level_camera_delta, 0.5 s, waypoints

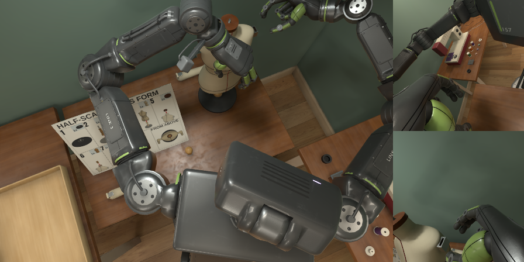R 204 676 509, -80 50 -33, -38 0 92, 42, tips 15 18 124, 23 75 125, 7 75 125, -10 40 66, -21 39 59. L 85 657 319, 1 100 3, -92 0 40, 47, tips 15 -15 124, 24 -78 125, 7 -78 125, -10 -40 63, -22 -40 57. Base. Camera 1109, -1 97 26, 100 1 0

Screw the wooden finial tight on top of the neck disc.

R500500500500500500501t500500500i500500500m500500500r500500500l500500500 L445665437498525501500t500501500i500500500m500501500r500500503l501501503
